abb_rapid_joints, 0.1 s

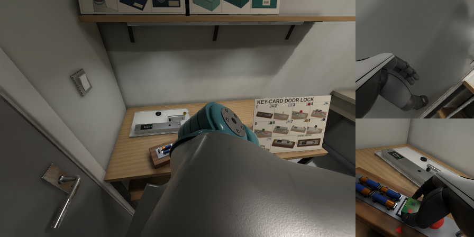R joints -48 -1 67 127 73 -58 4, 131 -501 884, 33 29 -90, 65 -76 0, 20, tips 15 23 124, 15 72 125, 6 43 72. L joints -42 -1 36 85 123 -81 -48, 117 267 790, 34 -92 -18, -94 -35 -1, 38, tips 15 -20 124, 21 -74 125, 4 -74 125. Torso joints 331. Base. Head -76 40. Camera 81 -82 1395, 19 -74 -65, -97 -25 0
T_ROB_R: MoveAbsJ [-48.4,-0.7,67.4,127.1,72.6,-57.6,3.7], vmax, fine, tool0;
T_ROB_R: g_MoveTo 19.6;
T_ROB_R: Set_thumb [15.2,22.8,124.1];
T_ROB_R: Set_index [15.3,71.6,124.9];
T_ROB_R: Set_middle [6.0,43.1,71.7];
T_ROB_L: MoveAbsJ [-42.5,-1.1,36.2,85.0,123.4,-80.6,-47.8], vmax, fine, tool0;
T_ROB_L: g_MoveTo 38.4;
T_ROB_L: Set_thumb [15.5,-20.2,124.0];
T_ROB_L: Set_index [20.7,-73.5,125.2];
T_ROB_L: Set_middle [4.0,-73.5,125.2];
Set_torso [330.5];
Set_base [0.0,0.0,0.0];
Set_head [-75.7,40.5];

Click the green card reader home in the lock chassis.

T_ROB_R: MoveAbsJ [-49.6,-0.1,69.1,129.0,73.5,-58.7,5.8], vmax, fine, tool0;
T_ROB_R: g_MoveTo 4.6;
T_ROB_R: Set_thumb [18.2,52.8,114.1];
T_ROB_R: Set_index [19.3,41.6,114.9];
T_ROB_R: Set_middle [6.0,43.1,68.7];
T_ROB_L: g_MoveTo 38.6;
T_ROB_L: Set_thumb [15.5,-19.5,124.2];
T_ROB_L: Set_index [20.7,-73.7,125.3];
T_ROB_L: Set_middle [3.9,-73.8,125.2];
Set_base [0.0,-0.1,0.0];
